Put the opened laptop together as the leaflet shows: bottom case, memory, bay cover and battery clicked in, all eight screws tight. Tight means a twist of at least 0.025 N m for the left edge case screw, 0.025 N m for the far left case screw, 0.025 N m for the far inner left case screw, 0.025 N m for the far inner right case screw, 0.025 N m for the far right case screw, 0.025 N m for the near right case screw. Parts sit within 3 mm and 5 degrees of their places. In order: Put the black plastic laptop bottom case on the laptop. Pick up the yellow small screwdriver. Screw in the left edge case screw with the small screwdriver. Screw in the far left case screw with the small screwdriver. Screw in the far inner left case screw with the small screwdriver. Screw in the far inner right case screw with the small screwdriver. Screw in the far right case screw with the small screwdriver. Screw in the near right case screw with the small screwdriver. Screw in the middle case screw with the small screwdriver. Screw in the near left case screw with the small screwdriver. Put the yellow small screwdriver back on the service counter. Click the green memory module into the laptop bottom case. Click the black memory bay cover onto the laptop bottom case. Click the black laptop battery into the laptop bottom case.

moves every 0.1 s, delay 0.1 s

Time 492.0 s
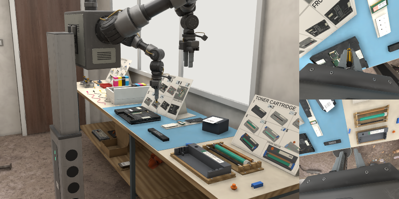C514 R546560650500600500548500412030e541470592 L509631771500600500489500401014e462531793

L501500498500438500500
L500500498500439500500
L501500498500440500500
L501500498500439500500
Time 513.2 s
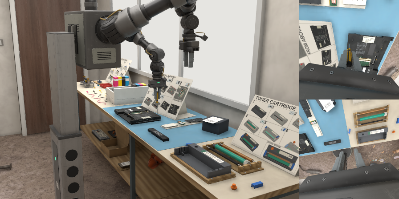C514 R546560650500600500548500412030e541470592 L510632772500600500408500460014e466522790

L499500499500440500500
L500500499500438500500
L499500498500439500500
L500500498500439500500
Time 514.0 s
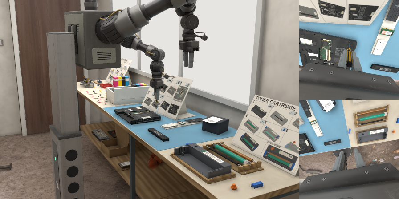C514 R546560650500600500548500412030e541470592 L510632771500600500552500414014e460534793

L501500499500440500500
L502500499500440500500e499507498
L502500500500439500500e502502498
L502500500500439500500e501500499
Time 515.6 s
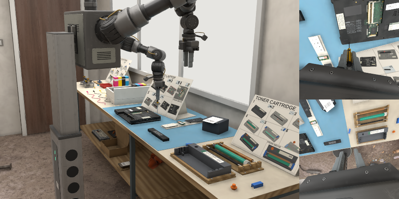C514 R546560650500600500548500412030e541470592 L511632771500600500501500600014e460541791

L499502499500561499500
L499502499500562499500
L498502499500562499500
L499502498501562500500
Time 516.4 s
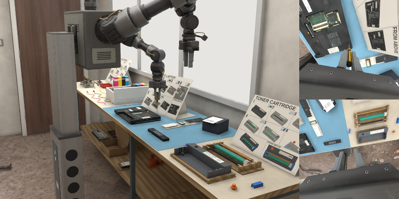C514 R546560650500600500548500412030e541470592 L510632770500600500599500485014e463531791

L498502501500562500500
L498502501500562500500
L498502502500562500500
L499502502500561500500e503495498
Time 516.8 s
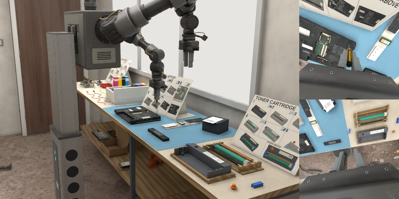C514 R546560650500600500548500412030e541470592 L510632771500600500554500416014e465525790

L499502502500562500500e501501500
L500502502500561500500e500502500
L500502502500561500500e500503500
L500502502500561500500e500503500
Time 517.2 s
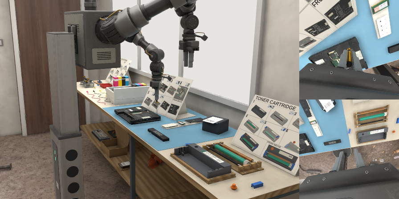C514 R546560650500600500548500412030e541470592 L510632771500600500471500404014e466523790

L501502501501562500500e500501499
L501502502500562500500e501501499
L501502502500558500500e499501500
L501502501500538500500
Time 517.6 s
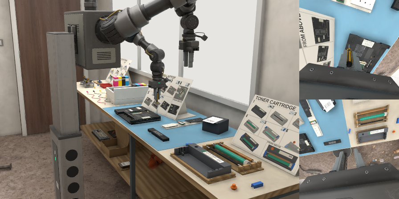C514 R546560650500600500548500412030e541470592 L510632772500600500409500459014e466523789

hold
hold
hold
hold
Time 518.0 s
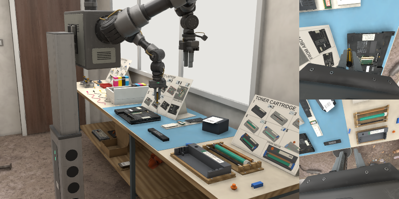C514 R546560650500600500548500412030e541470592 L510632772500600500402500481014e467523789

hold
L500500501
L499498501500496499500
L498497500500477499500
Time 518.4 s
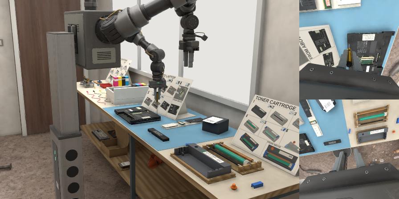C514 R546560650500600500548500412030e541470592 L510632772500600500402500480014e466523789

L498498500500455500500
L498499498500442500500
L499499499500440500500
L499500498500440500500
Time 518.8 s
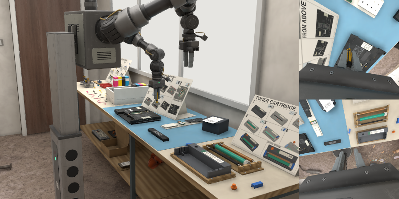C514 R546560650500600500548500412030e541470592 L510632772500600500432500427014e464526791

L499501498500439500500
L500500498500439500500
L500500498500439500500
L501500498500440500500
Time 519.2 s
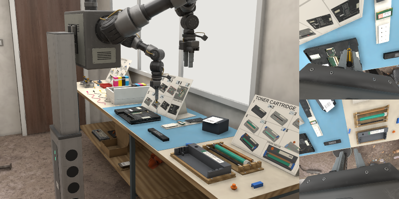C514 R546560650500600500548500412030e541470592 L510632771500600500511500401014e461533793

L501500499500440500500
L501500499500440500500
L501500499500439500500e498509499
L502500499500440500500e501503498
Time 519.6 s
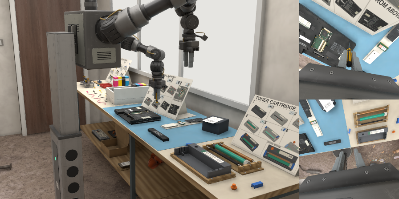C514 R546560650500600500548500412030e541470592 L510632770500600500582500443014e459538792

L502500499500440500500e501501498
L502500499500440500500e500499499
L501500500500439500500
L501500501500439500500e501500499
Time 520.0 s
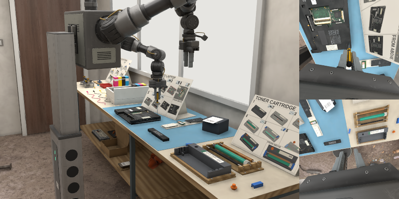C514 R546560650500600500548500412030e541470592 L511632770500600500597500523014e459539792

L500500502499439500500e502498500
L502500501500439500500e501499499
L500500501500440500500e500501500
L500500501500439500500e499501500
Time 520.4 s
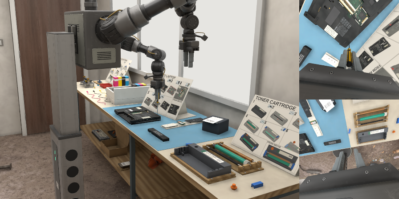C514 R546560650500600500548500412030e541470592 L511632771500600500547500589014e460540792

L501500502500443500500e499501500
L500502501500462500500e499500500
L500503500
hold
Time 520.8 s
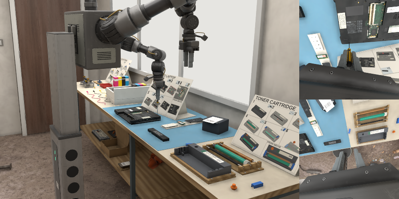C514 R546560650500600500548500412030e541470592 L511632771500600500484500599014e460540791

L500502500500500500500
hold
hold
hold
hold
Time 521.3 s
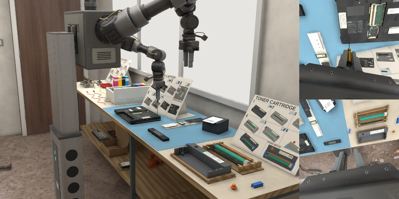C514 R546560650500600500548500412030e541470592 L511632771500600500483499599014e460540791

L500503500500504500500
L500503500500511500500
L500503499500520500500
L500503500499530500500
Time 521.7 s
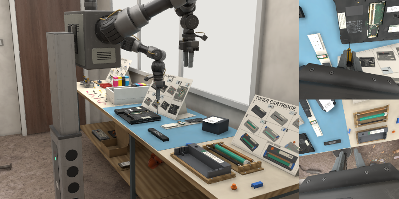C514 R546560650500600500548500412030e541470592 L511632771500600500489499599014e460540791

L500503500499532500500
L498503499500527499500
L498503500500521499500
L499503500500519500500
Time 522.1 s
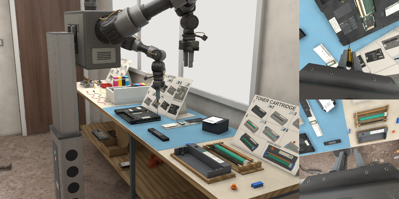C514 R546560650500600500548500412030e541470592 L511632771500600500527500596014e461538791

L500503500500519501500
L500503500500519501500
L499504500500522500500
L499503500500535500500
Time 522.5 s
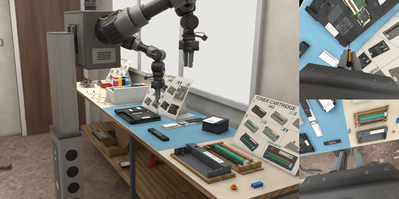C514 R546560650500600500548500412030e541470592 L511632771500600500551500586014e461536791

L498503499500547500500
L498503500500553500500
L498503500500552500500
L498503500500541500500
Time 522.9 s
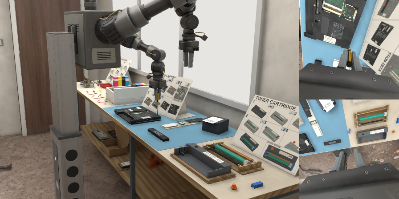C514 R546560650500600500548500412030e541470592 L511632770500600500589500545014e462533791

L498504500500528500500
L498504500500521500500
L499503500500519501500
L499503500500519501500
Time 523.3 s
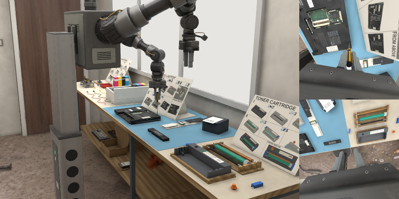C514 R546560650500600500548500412030e541470592 L511632770501600500600499502014e463531791

L498503500500519500500
L498504500500528500500
L497504501500541500500
L498503501500543501500
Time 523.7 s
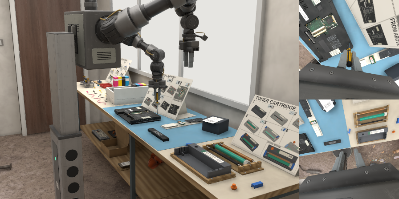C514 R546560650500600500548500412030e541470592 L510632770501600500596499473014e463529791

L500500500500487500500
hold
L501500500
hold
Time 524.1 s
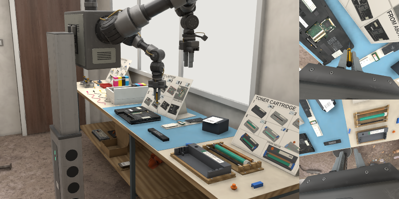C514 R546560650500600500548500412030e541470592 L510632770500600500595500469014e463530791

hold
hold
L501502500
L501503500500501500500
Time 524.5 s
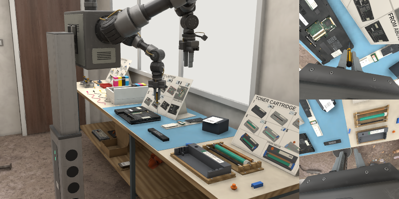C514 R546560650500600500548500412030e541470592 L510632770501600500595500469014e463530791

L501504500500504500500
L500503500500509499500
L500503501499514499500
L500503501499517499500
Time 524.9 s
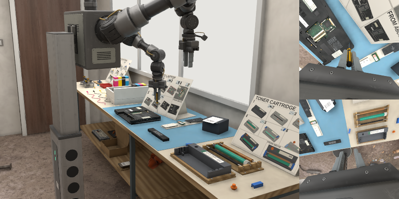C514 R546560650500600500548500412030e541470592 L510632770500600501593500464014e464529791

L501503500500515500500
L500503500500512499500
L500503500500510499500
L500503500500509499500
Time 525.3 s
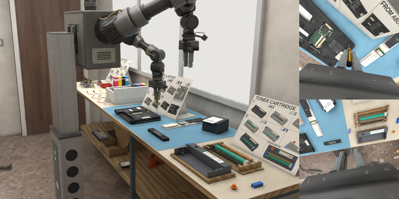C514 R546560650500600500548500412030e541470592 L510632770500600500584500446014e464528790

L501503500500509500500
L501503501499513500500
L499503502499520499500
L499503501500523499500
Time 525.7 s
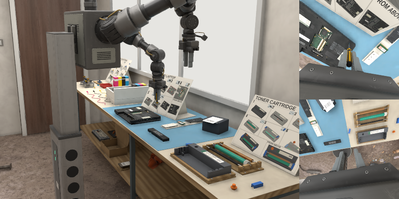C514 R546560650500600500548500412030e541470592 L510632771500600500576500435014e465527790

L500503501500518499500
L500500500500493500500
hold
hold
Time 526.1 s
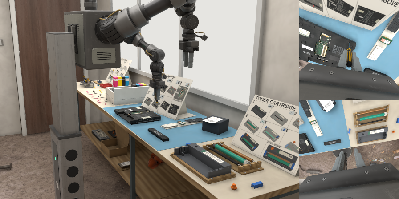C514 R546560650500600500548500412030e541470592 L510632771500600500564500424014e465526790

hold
L500500500500500500500
L501499500
L501495498500499500500
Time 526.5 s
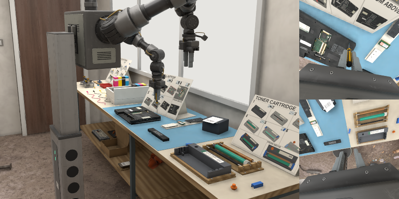C514 R546560650500600500548500412030e541470592 L510632771500600500569500428014e464527791

L502490495500495500500
L504487491500490500500
L505485485500484500500
L507484480500477500500
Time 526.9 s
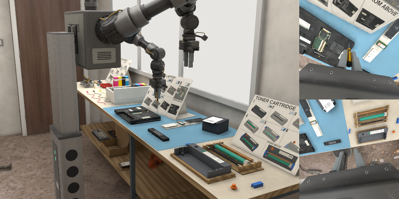C514 R546560650500600500548500412030e541470592 L511629769500600500574500433014e465525790

L510485477500469501500
L511490474500462501500
L510495473500458500500e513506484
L511497473500455500500
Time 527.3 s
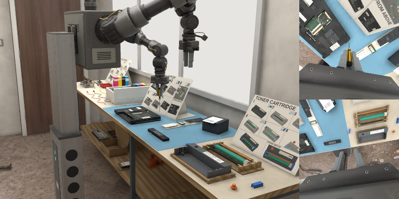C514 R546560650500600500548500412030e541470592 L515624760500600500595500468014e468526787

L511498474500453500500
L511500474500453500500
L511501474500453500500e514506479
L510502476500455500500e513502480
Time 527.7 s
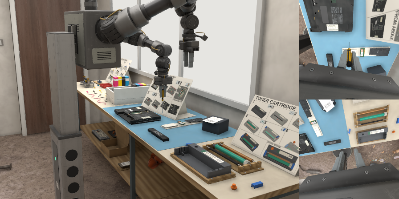C514 R546560650500600500548500412030e541470593 L519623749500600500595500532014e473530780

L510504477500459500500
L509507478499466500500
L508511479500474500500e508510480
L507514481500481500500e508507480
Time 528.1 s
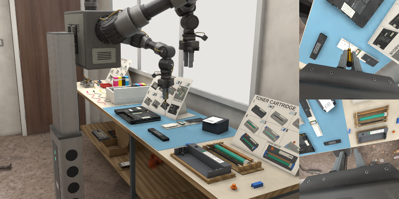C514 R546560650500600500548500412030e541470592 L523625740500600500563500578014e477533771

L507515485500488500500e508506481
L506515488
L504512491
L502509494
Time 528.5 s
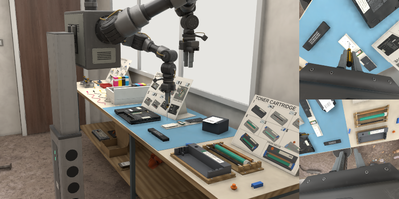C514 R546560650500600500548500412030e541470592 L526630733499600500546501589014e481536763

L501505497
hold
hold
hold
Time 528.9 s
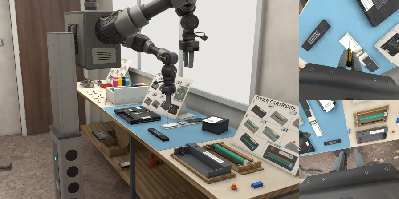C514 R546560650500600500548500412030e541470592 L527633731500600500547500589014e481538761

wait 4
L499503500
L499506500
L499507500
L498506500500500499500
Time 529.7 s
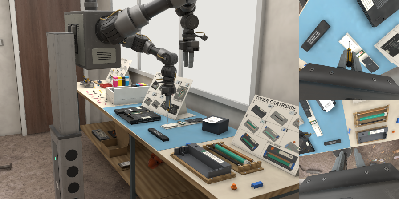C514 R546560650500600500548500412030e541470592 L527634731500600500547500588014e481538761

L498505499
L499504499
L500502500
L500501500
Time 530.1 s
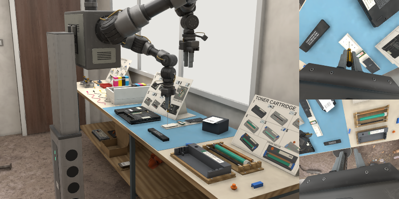C514 R546560650500600500548500412030e541470592 L526636731500600500547500589014e481540761

L500499500
L500496500
L500492500
L500490501
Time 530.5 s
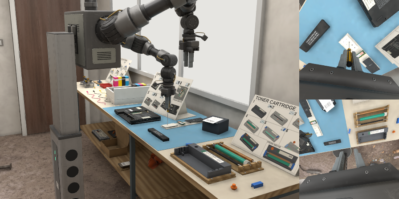C514 R546560650500600500548500412030e541470592 L526636731500600500547500588014e481539761

L499490501
L499492500
L500495500
hold
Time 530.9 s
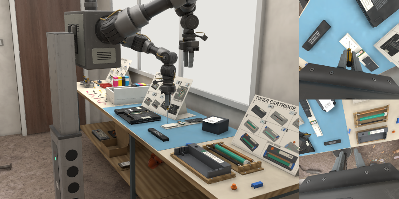C514 R546560650500600500548500412030e541470592 L526632731501600500547500588014e481537763

hold
hold
hold
L497496500
L494492501
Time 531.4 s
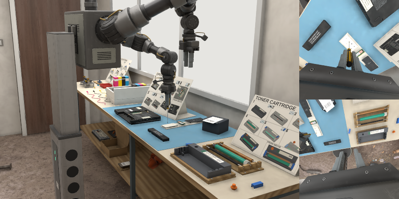C514 R546560650500600500548500412030e541470592 L526632731500600500547500588014e481537763

L487488502
L480487504
L470486505e491486524
L461487507500499501500e488483528
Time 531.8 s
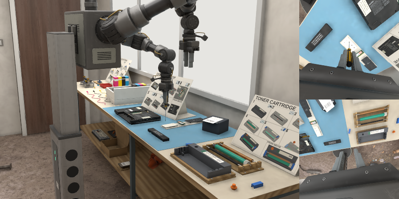C514 R546560650500600500548500412030e541470592 L521627732501600500547500589014e479535768

L453489508e485483530
L447493508500499501500e483485530
L443497509e480491530
L444501509500499501500e479500527
